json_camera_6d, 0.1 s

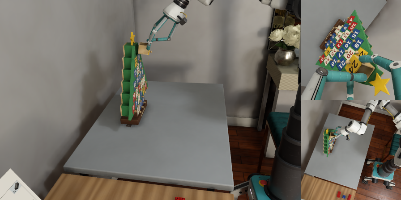R 7 -229 1099, -52 73 43, -85 -48 -21, 44, tips 0 30 179, 25 12 202, -25 13 201. Camera 653, -5 -88 -47
{"arm": {"position": [0.007, -0.229, 1.099], "rotation": [-0.059, 0.477, -0.877, -0.850, -0.485, -0.207], "gripper": 0.044, "thumb": [0.000, 0.030, 0.179], "index": [0.025, 0.012, 0.202], "middle": [-0.025, 0.013, 0.201]}}

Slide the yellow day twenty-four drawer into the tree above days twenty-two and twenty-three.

{"arm": {"position": [0.005, -0.227, 1.104], "rotation": [-0.059, 0.478, -0.877, -0.850, -0.485, -0.207], "gripper": 0.029, "thumb": [0.000, 0.029, 0.180], "index": [0.016, 0.010, 0.200], "middle": [-0.017, 0.010, 0.200]}}
